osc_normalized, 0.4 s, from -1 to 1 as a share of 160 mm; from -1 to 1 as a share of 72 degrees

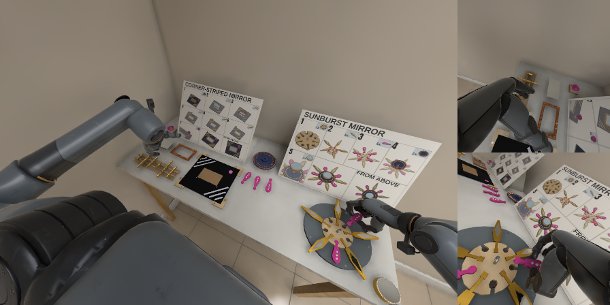R 525 -221 45, 0 11 -99, 72 69 8, 7, tips 17 29 107, 25 60 109, 6 45 63, -13 42 57. L 375 509 165, 70 7 -71, 53 -72 45, 96, tips 17 13 122, 29 -106 123, 6 -107 125, -18 -107 121. Base. Camera 116 42 612, 57 36 -74, 54 -84 0

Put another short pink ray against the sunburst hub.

[-0.003, -0.007, -0.092, 0.000, 0.000, 0.000, 1.00, 0.000, 0.000, 0.000, 0.000, 0.000, 0.000, 0.000, 0.000, 0.000, 0.000, 0.000, 0.000, 0.000, 0.000, 0.000, 0.000, 0.000, 0.000, -1.00, 0.000, 0.000, 0.000, 0.000, 0.000, 0.000, 0.000, 0.000, 0.000, 0.000, 0.000, 0.000, 0.000, 0.000, 0.000]
